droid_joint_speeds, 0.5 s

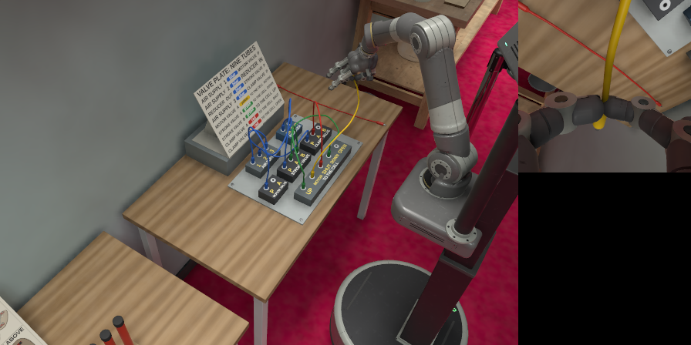R joints 10 24 -28 106 7 40 -102, 568 -335 1125, 27 -20 -94, 70 71 5, 0, tips 0 -13 158, 30 98 175, 0 7 162, -30 94 176. Torso joints 860. Base. Camera -70 1207 2344, 39 -55 -74, -81 -59 0

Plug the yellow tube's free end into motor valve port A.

[-0.09, -0.23, 0.21, -0.21, -0.43, 0.79, -0.62, 1.00, 0.000, 0.002, 0.000, 0.000, -0.002, -0.001, 0.000, -0.001, -0.002, 0.000, 0.000, 0.000, 0.000, 0.000, 0.000, 0.000]
